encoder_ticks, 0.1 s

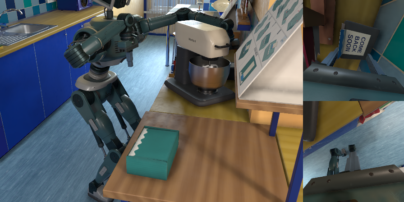R joints 101 61 -66 136 -67 107 -101, 293 -213 182, 10 1 -99, 1 -100 -1, 0. L joints 110 33 -118 55 106 -76 124, 640 326 106, 20 6 -98, 94 27 21, 81. Torso joints 329. Base. Camera 1069 -1418 658, -43 79 -42, 88 48 1
3198,2737,1302,3596,1291,3268,899,0,3295,2429,703,2679,3258,1187,3462,81,329,0,0,2048

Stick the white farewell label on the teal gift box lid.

3198,2736,1302,3596,1291,3268,899,0,3307,2446,696,2724,3241,1205,3489,67,329,0,0,2048
